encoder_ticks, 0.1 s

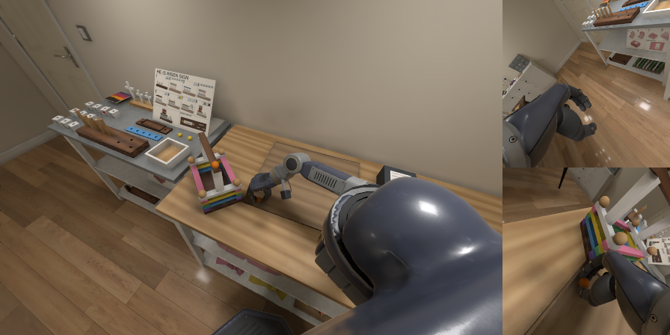R joints 87 61 -101 92 87 -53 -48, 433 -314 28, 0 0 -100, 68 73 0, 16, tips 15 31 124, 24 61 125, 6 64 126, -10 40 63, -21 39 56. L joints 87 55 -50 118 57 -101 12, 386 410 251, 0 0 -100, -99 -17 0, 32, tips 15 -23 124, 23 -70 125, 7 -70 125, -10 -40 66, -22 -39 59. Torso joints 614. Base. Head -34 46. Camera 99 -45 656, 57 -39 -72, -56 -83 0
3039,2741,897,3094,3034,1446,1506,16,15,31,124,24,61,125,6,64,126,-10,40,63,-21,39,56,3043,2675,1481,3389,2698,896,2183,32,15,-23,124,23,-70,125,7,-70,125,-10,-40,66,-22,-39,59,614,0,0,2048,1657,2572

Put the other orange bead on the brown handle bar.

3026,2777,937,3126,3048,1412,1549,1,15,37,123,23,57,124,6,59,124,-10,40,62,-20,39,55,3043,2675,1481,3389,2698,896,2183,32,15,-23,124,23,-70,125,6,-71,125,-10,-40,66,-21,-39,58,614,0,0,2048,1657,2572
